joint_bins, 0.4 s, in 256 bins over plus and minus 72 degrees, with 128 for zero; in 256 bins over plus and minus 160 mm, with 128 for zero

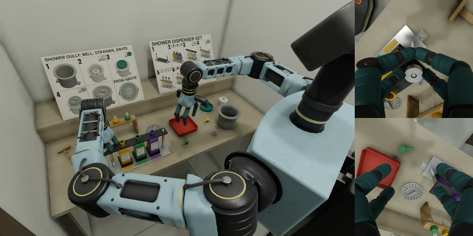R joints 87 31 -88 101 88 -91 -34, 454 -79 214, -1 0 -100, -23 97 0, 57, tips 19 -37 131, 19 37 131, -19 37 131, -19 -37 131. L joints 71 38 -72 71 74 -90 -119, 572 259 144, 0 0 -100, 85 52 0, 0, tips 18 7 126, 19 -4 125, -19 -18 131, -19 19 131. Torso joints 803. Base. Camera 42 425 778, 51 -55 -66, -70 -71 6

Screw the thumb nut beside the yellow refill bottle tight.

128 128 128 128 128 128 128 132 128 128 128 128 128 128 128 128 128 128 128 128 129 127 127 125 129 128 106 0 128 125 126 128 131 126 128 132 124 128 124 123 128 128 128 128
